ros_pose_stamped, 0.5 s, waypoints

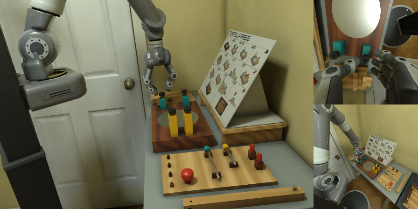R 479 -85 140, 0 0 -100, -87 49 0, 34, tips 0 -29 176, 30 28 178, 0 28 178, -30 27 178. Base. Camera -100 -926 461, 51 78 -36, 81 -58 -11
pose: {position: {x: 0.4789, y: -0.0849, z: 0.1398}, orientation: {x: 0.505, y: -0.863, z: 0.002, w: 0.002}}
gripper: {position: 0.0337}
thumb: {thumb_x: 0.0000, thumb_y: -0.0295, thumb_z: 0.1759}
index: {index_x: 0.0303, index_y: 0.0275, index_z: 0.1781}
middle: {middle_x: 0.0000, middle_y: 0.0275, middle_z: 0.1785}
ring: {ring_x: -0.0303, ring_y: 0.0273, ring_z: 0.1783}
base: {forward: 0.0000, left: 0.0000, turn_left: 0.000}

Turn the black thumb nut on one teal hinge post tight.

pose: {position: {x: 0.4801, y: -0.0833, z: 0.1238}, orientation: {x: 0.428, y: -0.904, z: 0.001, w: 0.003}}
gripper: {position: 0.0077}
thumb: {thumb_x: 0.0000, thumb_y: -0.0134, thumb_z: 0.1719}
index: {index_x: 0.0303, index_y: 0.0177, index_z: 0.1761}
middle: {middle_x: 0.0000, middle_y: 0.0153, middle_z: 0.1766}
ring: {ring_x: -0.0303, ring_y: 0.0160, ring_z: 0.1763}
